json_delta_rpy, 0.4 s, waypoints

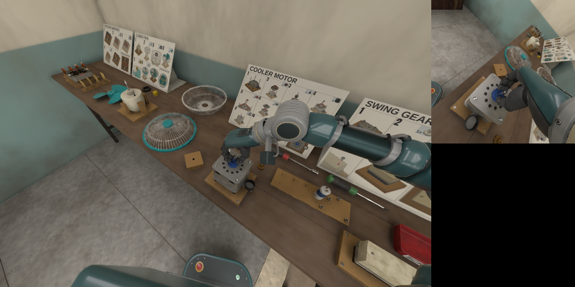R 416 11 152, -1 1 -100, 25 97 1, 14, tips 15 32 125, 24 61 126, 7 61 125, -10 40 66, -21 39 60. Base. Camera 129 13 563, 63 13 -76, 20 -98 0

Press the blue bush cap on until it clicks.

{"arm": {"position": {"x": -0.5, "y": 0.3, "z": -8.2}, "thumb": {"thumb_x": -0.1, "thumb_y": 0.4, "thumb_z": 0.0}, "index": {"index_x": -0.2, "index_y": 0.2, "index_z": -0.1}, "middle": {"middle_x": -0.1, "middle_y": 0.6, "middle_z": -0.3}, "ring": {"ring_x": -0.1, "ring_y": 0.1, "ring_z": -0.4}, "little": {"little_x": 0.4, "little_y": -0.1, "little_z": -0.3}}, "base": {"forward": -0.1, "left": -0.2, "turn_left": 0.0}}
